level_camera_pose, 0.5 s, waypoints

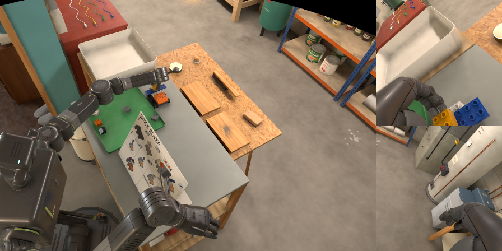R 66 852 253, 0 100 0, 100 0 3, 96, tips 15 -12 123, 21 106 124, 4 106 125, -13 107 122, -28 104 102. L -121 1215 1148, -1 100 3, 53 3 -85, 25, tips 15 -27 124, 24 -67 125, 7 -67 125, -10 -42 56, -22 -42 51. Base. Camera 1298, 5 81 58, 100 -6 0
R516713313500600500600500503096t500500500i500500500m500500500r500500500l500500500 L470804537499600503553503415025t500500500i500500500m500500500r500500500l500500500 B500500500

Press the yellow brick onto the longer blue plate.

L470805537499600503553503415010t505459480i497524491m498522490l501501501
